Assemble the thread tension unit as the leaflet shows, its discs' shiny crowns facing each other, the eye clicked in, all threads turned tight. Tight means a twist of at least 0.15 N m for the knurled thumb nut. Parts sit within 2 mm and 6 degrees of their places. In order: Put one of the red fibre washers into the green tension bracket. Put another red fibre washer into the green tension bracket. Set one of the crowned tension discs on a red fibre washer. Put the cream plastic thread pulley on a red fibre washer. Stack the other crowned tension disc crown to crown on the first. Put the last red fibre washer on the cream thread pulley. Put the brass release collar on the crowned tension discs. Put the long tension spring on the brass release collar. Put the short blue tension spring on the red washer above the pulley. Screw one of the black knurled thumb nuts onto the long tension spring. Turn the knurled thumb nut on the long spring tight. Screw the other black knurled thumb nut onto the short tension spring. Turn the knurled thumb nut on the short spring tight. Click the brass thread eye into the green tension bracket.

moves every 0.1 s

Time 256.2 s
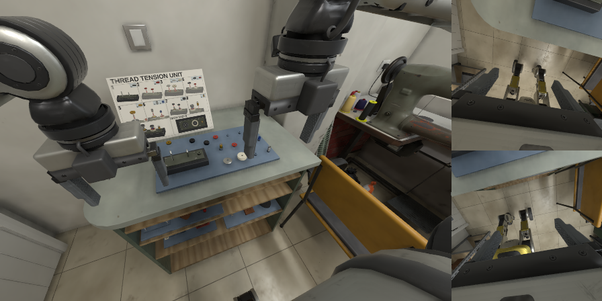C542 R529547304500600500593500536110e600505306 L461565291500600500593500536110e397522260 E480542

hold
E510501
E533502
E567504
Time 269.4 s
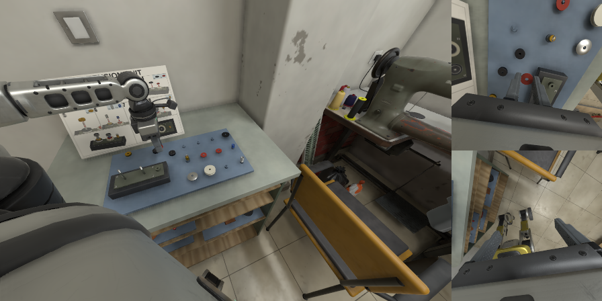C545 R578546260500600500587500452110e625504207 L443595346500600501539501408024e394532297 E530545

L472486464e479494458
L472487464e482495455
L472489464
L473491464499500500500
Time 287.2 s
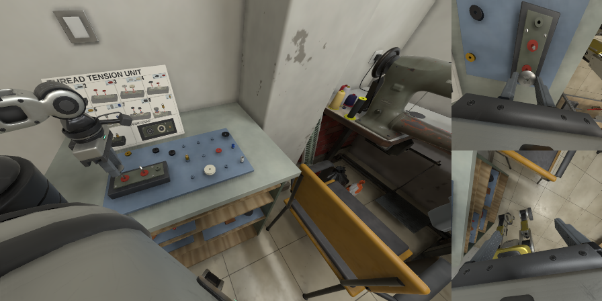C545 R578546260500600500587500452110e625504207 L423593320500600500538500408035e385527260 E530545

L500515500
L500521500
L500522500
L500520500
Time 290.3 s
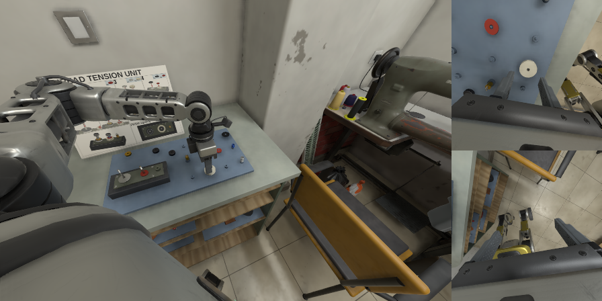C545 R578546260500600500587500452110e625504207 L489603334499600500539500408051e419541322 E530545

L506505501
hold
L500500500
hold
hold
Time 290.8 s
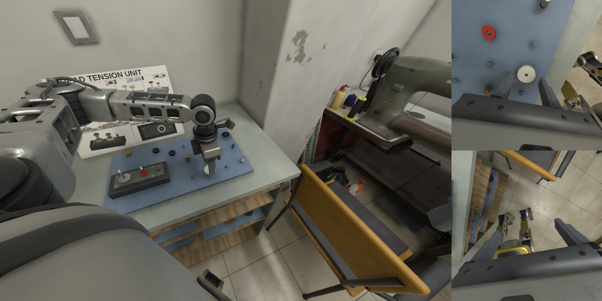C545 R578546260500600500587500452110e625504207 L491605334500600500539500408051e420541323 E530545

hold
L499504500
L499509501
L499513501
L500513500
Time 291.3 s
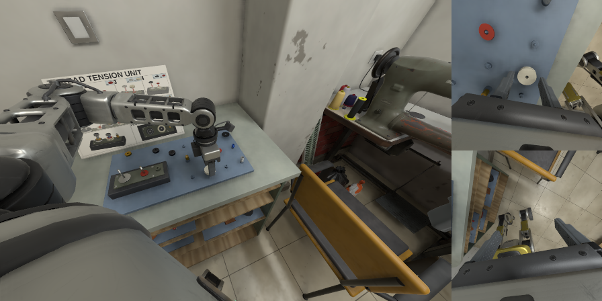C545 R578546260500600500587500452110e625504207 L490608334500600500539500408051e420542323 E530545

L500509500
L500504500
hold
hold
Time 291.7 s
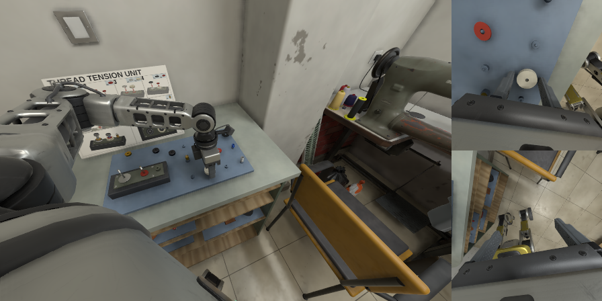C545 R578546260500600500587500452110e625504207 L490610334500600500539500408051e420543323 E530545

L500500500500500500476
hold
hold
hold
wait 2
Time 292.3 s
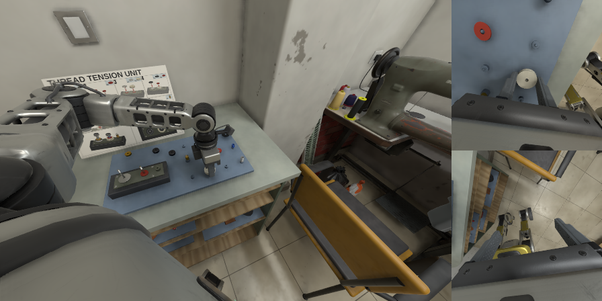C545 R578546260500600500587500452110e625504207 L490610334500600500539500408039e420543323 E530545

L500494500
L499487500
L494484499
L487484498
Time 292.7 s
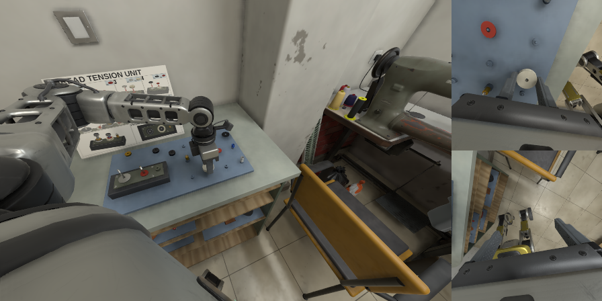C545 R578546260500600500587500452110e625504207 L489605334500600500539500408039e419542322 E530545

L475483496
L463483495
L455484493
L452485492
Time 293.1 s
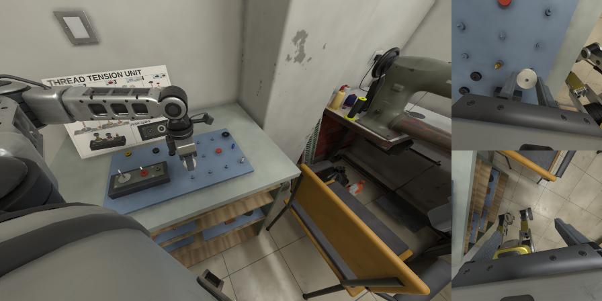C545 R578546260500600500587500452110e625504207 L472598331500600500538500408039e406537312 E530545

L451486493
L451487493
L451488493
L452489493
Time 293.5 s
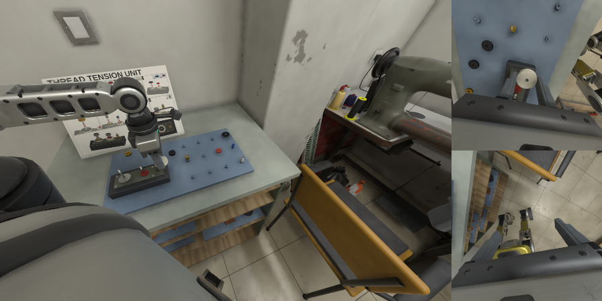C545 R578546260500600500587500452110e625504207 L451592328500600500538500408039e392531292 E530545

L458493493e483494458
L466496495e488495465
L476500497e494498478
L485502498e497498487
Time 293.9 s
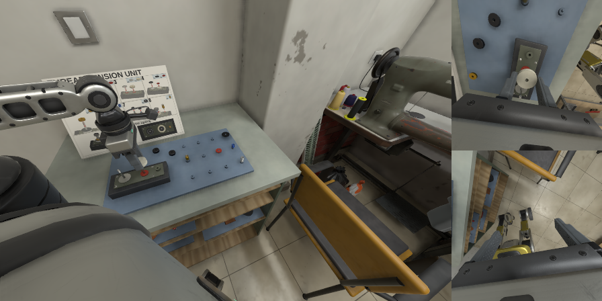C545 R578546260500600500587500452110e625504207 L438591326500600500538500408039e386529276 E530545

L493502499500500500500
hold
hold
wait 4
L501503501
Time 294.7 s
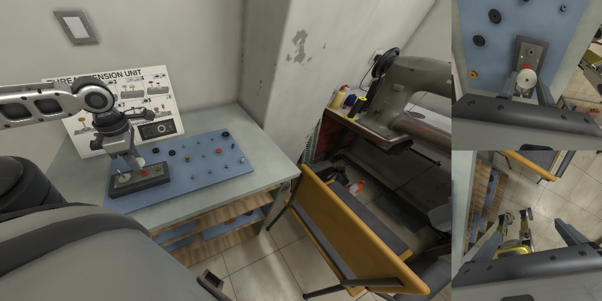C545 R578546260500600500587500452110e625504207 L437591325500600500538500408039e386528275 E530545

L501507501
L500509501
L500510500
L500512499
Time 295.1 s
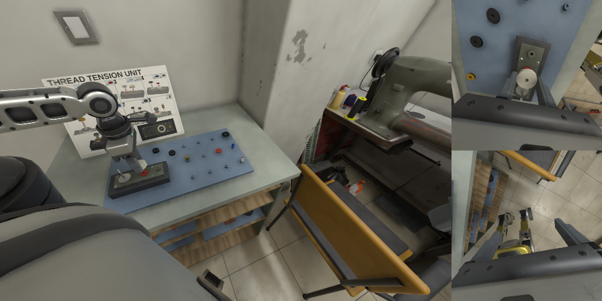C545 R578546260500600500587500452110e625504207 L437595326500600500538500408039e386528276 E530545

L500515500
L500517500
L500515500
L500509500
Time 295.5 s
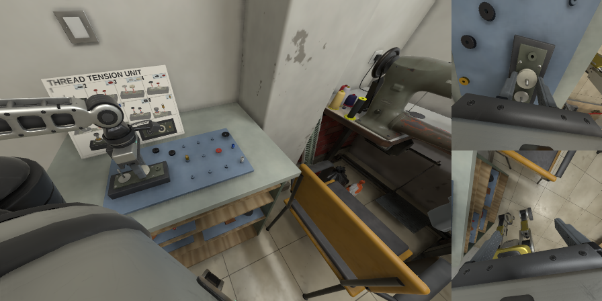C545 R578546260500600500587500452110e625504207 L437602325500600500538500408039e387528277 E530545

L500504500500500500510
L500501500500500500509
hold
hold
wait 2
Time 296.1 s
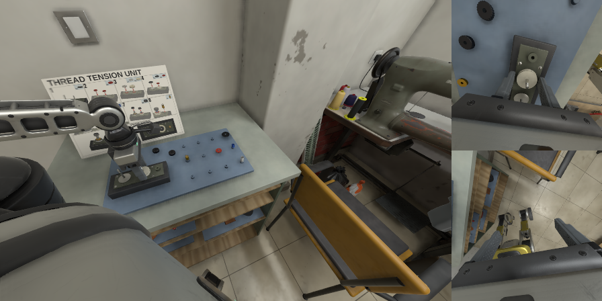C545 R578546260500600500587500452110e625504207 L437603326500600500538500408048e387528278 E530545

L500491500
L500482500
L500477500
L501477500
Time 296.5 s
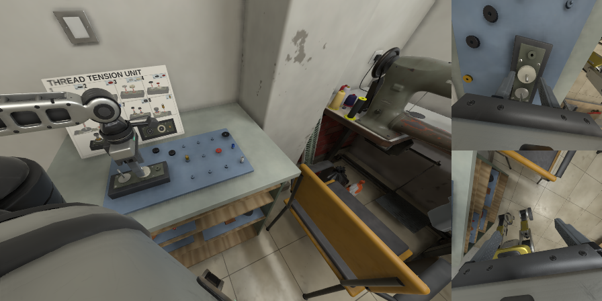C545 R578546260500600500587500452110e625504207 L437596326500600500538500408048e386527276 E530545

L504482504
L510488509
L520494518
L529498526
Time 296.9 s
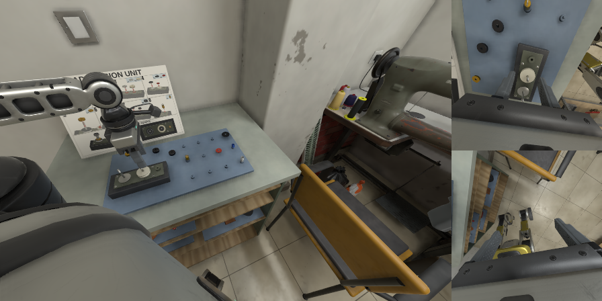C545 R578546260500600500587500452110e625504207 L441590330500600500538500408048e388529282 E530545

L535501531
L538504533
L539506534
L539508534e532510544
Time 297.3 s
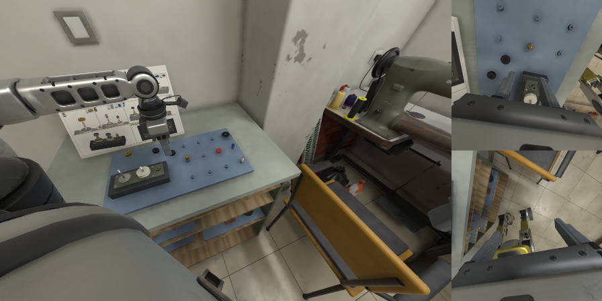C545 R578546260500600500587500452110e625504207 L457592344500600500538500408048e398534303 E530545

L539510534e534507539
L539510535
L539511534
L539511534
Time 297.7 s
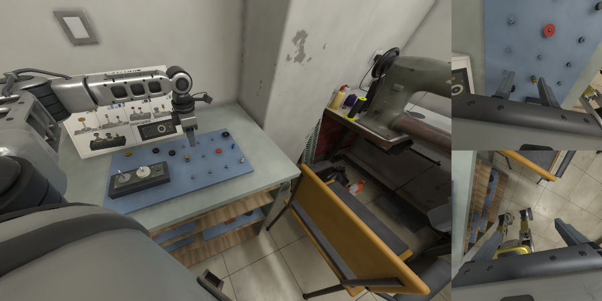C545 R578546260500600500587500452110e625504207 L474596359500600499538499408048e414537319 E530545

L538511535
L538511535
L539511534
L538511533
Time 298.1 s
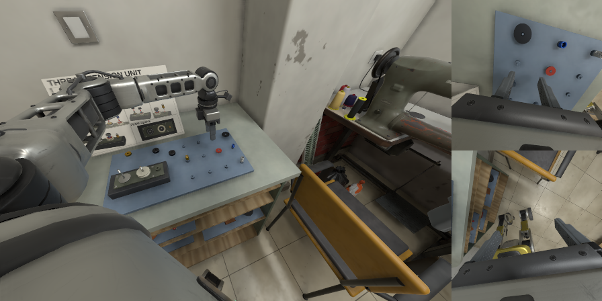C545 R578546260500600500587500452110e625504207 L491601374500600499539499408048e435541330 E530545

L533510530
L526509525
L518508517
L510506510
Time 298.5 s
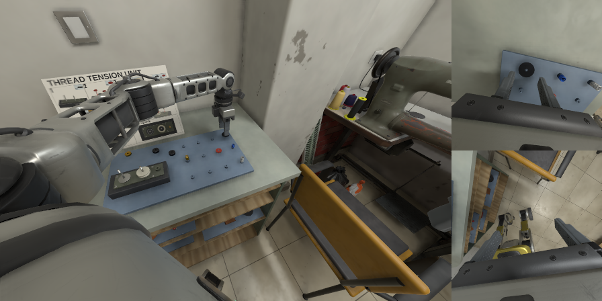C545 R578546260500600500587500452110e625504207 L503605385500600499539499408048e453544333 E530545

L504503505501500500500
hold
hold
hold
hold
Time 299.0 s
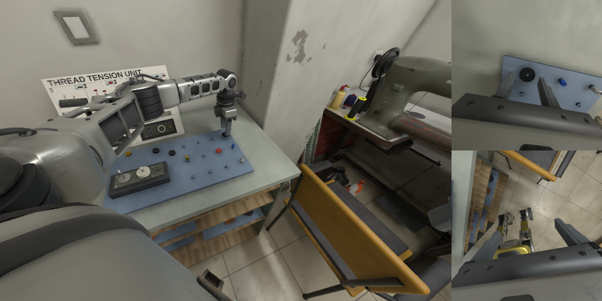C545 R578546260500600500587500452110e625504207 L504606386500600500538500408048e455544333 E530545

L500505500
L500510499e501502500
L500512499e501502500
L500510500
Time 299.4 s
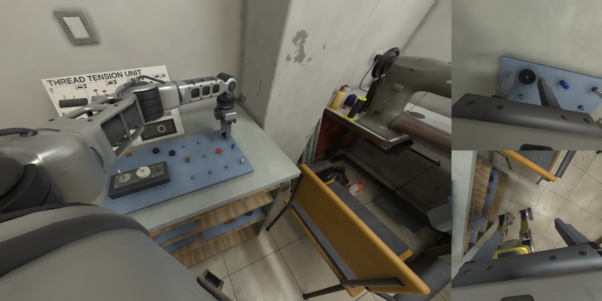C545 R578546260500600500587500452110e625504207 L504609386500600500539500408048e455545333 E530545

L500507500
L500503500
hold
L500500500500500500475
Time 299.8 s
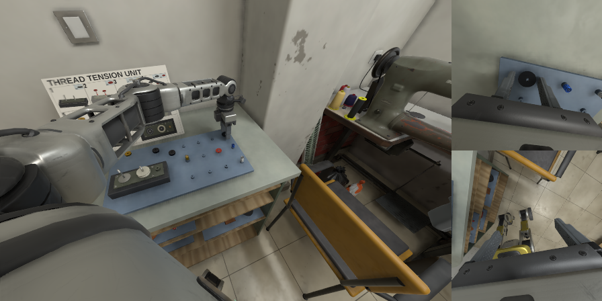C545 R578546260500600500587500452110e625504207 L504611386500600500539500408048e456546333 E530545

hold
hold
hold
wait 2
L500493500
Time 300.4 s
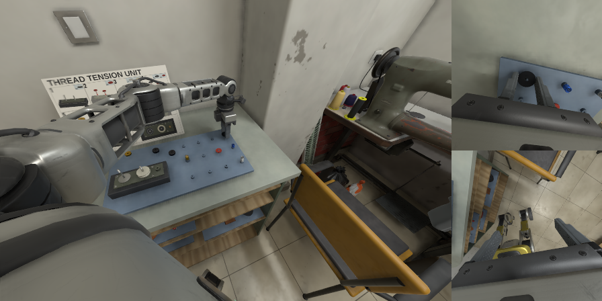C545 R578546260500600500587500452110e625504207 L504611386500600500539500408035e456546333 E530545

L499487499
L495484496
L489485492
L479487483
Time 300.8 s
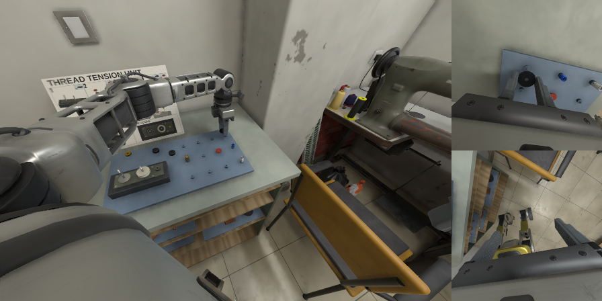C545 R578546260500600500587500452110e625504207 L500604383500600500538500408035e451543333 E530545

L469488475
L462488470
L459489468e449491484
L459490466e451491480
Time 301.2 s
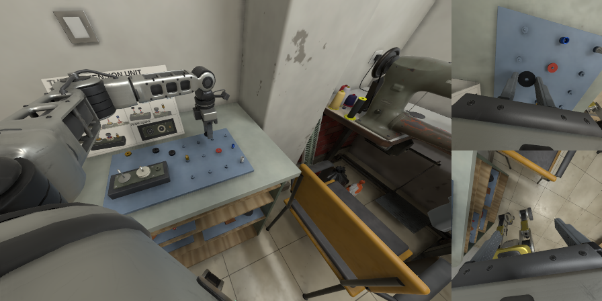C545 R578546260500600500587500452110e625504207 L484599370500600501539501408035e429540328 E530545

L458489466e453492476
L458490466e454490472
L458490466
L458490467
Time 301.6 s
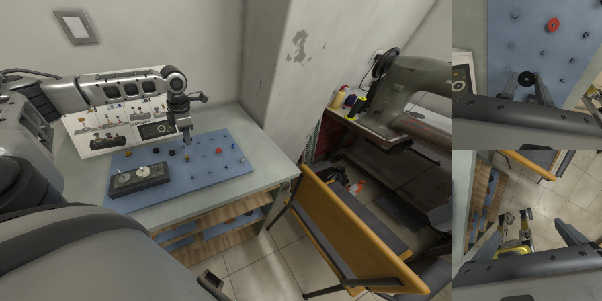C545 R578546260500600500587500451110e625504207 L466594355500600501539501408035e410536315 E530545

L458491467
L458492466
L458492467499500500500
L459492467
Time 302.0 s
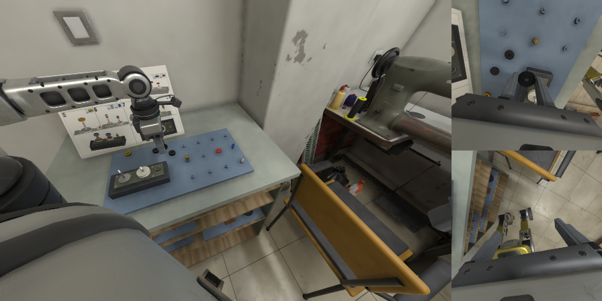C545 R578546260500600500587500452110e625504207 L448591341500600501538501408035e394532297 E530545

L459493467
L458495467
L459496468e485491445
L465497472e490496451
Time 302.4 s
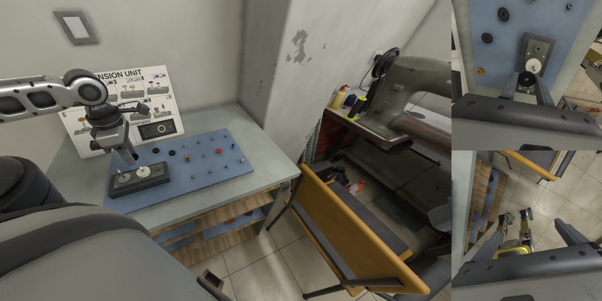C545 R578546260500600500587500452110e625504207 L431589326500600500538500408035e386528273 E530545

L472499478
L480502485
L488503490
L495502496
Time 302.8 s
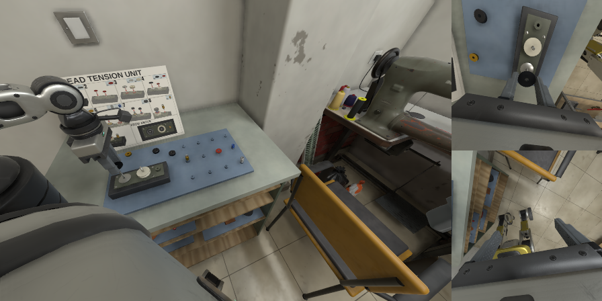C545 R578547260500600500587500452110e625504207 L424590320500600500538500408035e385527260 E530545

L498501499
hold
L500500500
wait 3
L500503500
L500507500
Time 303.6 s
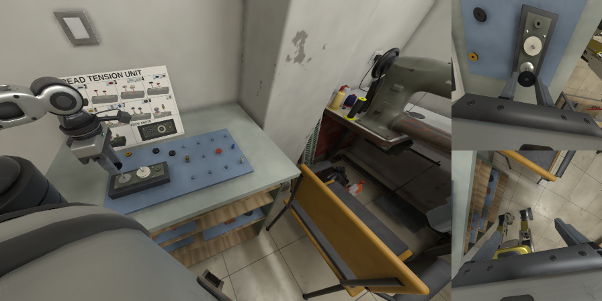C545 R578546260500600500587500452110e625504207 L423590320500600500538500408035e385527260 E530545

L500509500
L500509500
L500514500
L500518500
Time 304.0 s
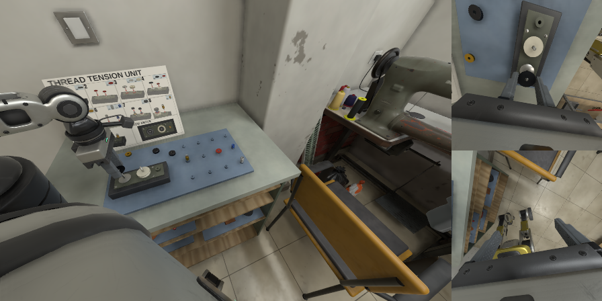C545 R578546260500600500587500452110e625504207 L423595320500600500538500408035e385526261 E530545

L501520500
L500518500
L500511499
L500504500500500500510
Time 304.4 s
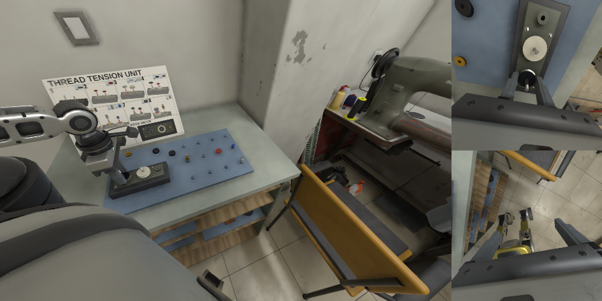C545 R578546260500600500587500452110e625504207 L423602320500600500538500408035e385526263 E530545

L500501500500500500509
hold
hold
hold
hold
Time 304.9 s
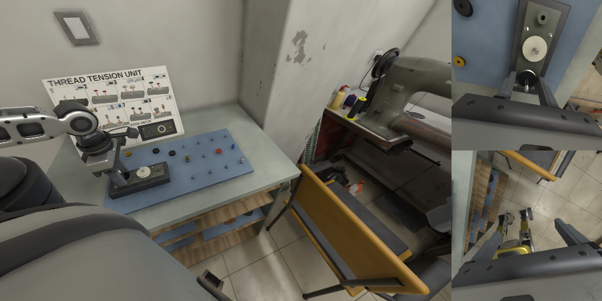C545 R578546260500600500587500452110e625504207 L423603320500600500538500408044e385526263 E530545

L500489500e500504496
L500478500
L500472500
L501473500500500500492
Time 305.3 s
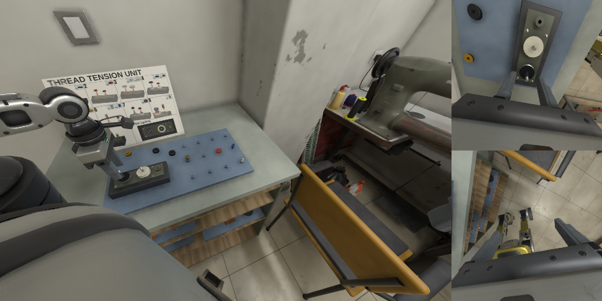C545 R578546260500600500587500452110e625504207 L423593320500600500539500408044e385526261 E530545

L505479503
L511486506
L522492512
L532498516
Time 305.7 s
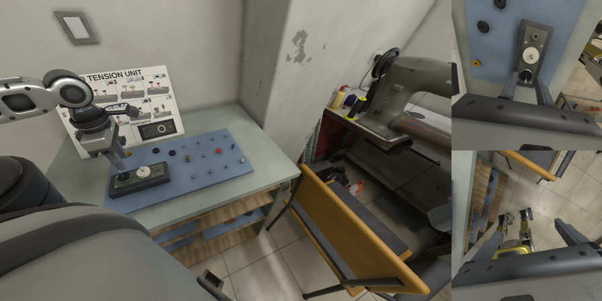C545 R578546260500600500587500452110e625504207 L430587324500600500538500408036e385526266 E530545

L538502520
L541505522
L543508523
L543510523
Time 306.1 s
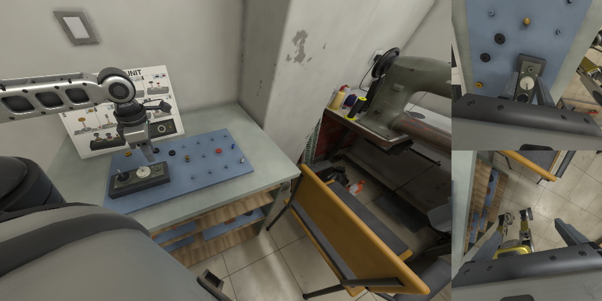C545 R578546260500600500587500452110e625504207 L448590333500600500538500408036e390530287 E530545

L543511522
L543512522
L542513522
L542514523e533510538
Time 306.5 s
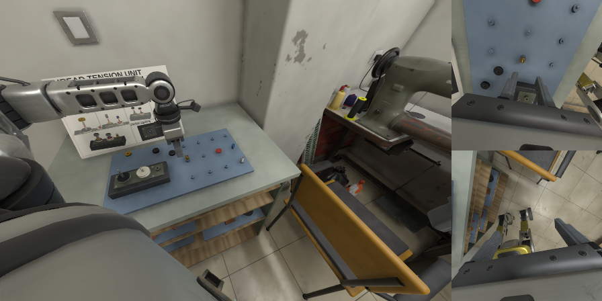C545 R578546260500600500587500452110e625504207 L467596343500600500539500408036e402536307 E530545

L543514522
L543513523
L542514522
L541513522
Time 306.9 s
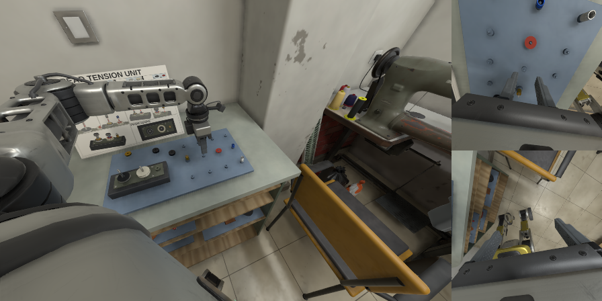C545 R578546260500600500587500452110e625504207 L485601353500600500539500408036e418540322 E530545

L536512519
L530510515
L520509510
L512507506
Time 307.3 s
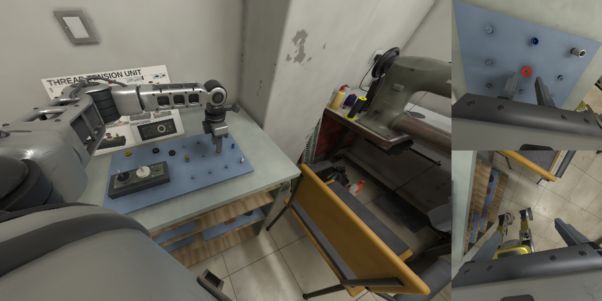C545 R578546260500600500587500452110e625504207 L496606359500600500539500408036e431543328 E530545

L505504503
hold
hold
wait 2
L500504500
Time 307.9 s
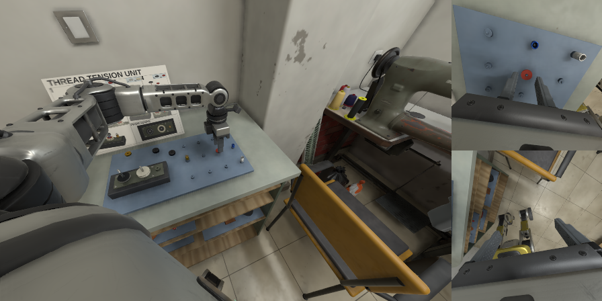C545 R578546260500600500587500452110e625504207 L497606360500600500539500408036e433544328 E530545

L499508500
L499510500
L499509501
L500506501
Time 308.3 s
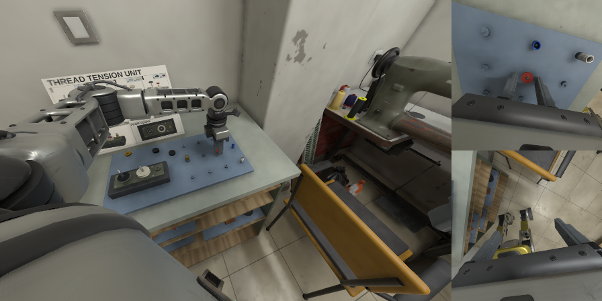C545 R578546260500600500587500452110e625504207 L497610360500600500539500408036e433545328 E530545

hold
hold
L500500500500500500476
hold
